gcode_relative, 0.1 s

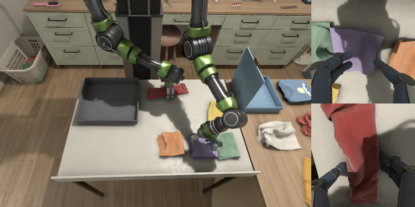R 178 159 18, 0 0 -100, 99 15 0, 72, tips 0 -45 145, 12 44 147, -12 44 147. L 522 294 64, 2 0 -100, -1 -100 0, 43, tips 0 31 146, 12 -30 147, -12 -30 147. Base. Camera 828 35 868, -55 5 -83, 4 100 3

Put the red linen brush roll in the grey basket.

T1 G91 G1 X0.0 Y0.0 Z0.0 A0.0 B0.0 C0.0 S62.8
T1 M100 (thumb) 0.0 1.5 0.0
T1 M100 (index) 0.0 -1.4 0.0
T1 M100 (middle) 0.0 -1.3 0.0
T2 G91 G1 X0.0 Y0.0 Z0.0 A0.0 B0.0 C0.0 S43.6
